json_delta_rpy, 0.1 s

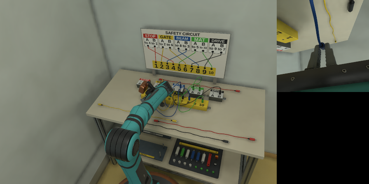R 521 168 124, 9 74 -66, -99 12 0, 13. Base. Camera -440 -353 1150, 66 38 -66, 39 -91 -14

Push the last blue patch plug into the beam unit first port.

{"arm": {"position": {"x": 20.5, "y": -10.1, "z": 7.8}, "rotation": {"roll": -6.1, "pitch": 0.2, "yaw": 2.2}, "grip": 0.00}}
